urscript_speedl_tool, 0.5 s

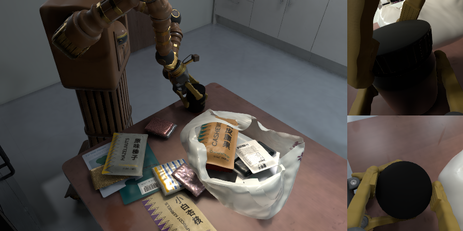R 95 687 931, 62 78 5, 8 -1 -100, 79. L 94 741 928, 54 14 -83, -84 0 -54, 84. Camera 787, 0 67 74, 100 0 0

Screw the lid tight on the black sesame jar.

speedl(in_tool([0.000, 0.002, 0.000, -0.01, -0.01, -0.01]), a=5) # right
rq_move(79) # right
speedl(in_tool([-0.001, -0.002, -0.005, -0.02, 0.00, 0.01]), a=5) # left
rq_move(64) # left
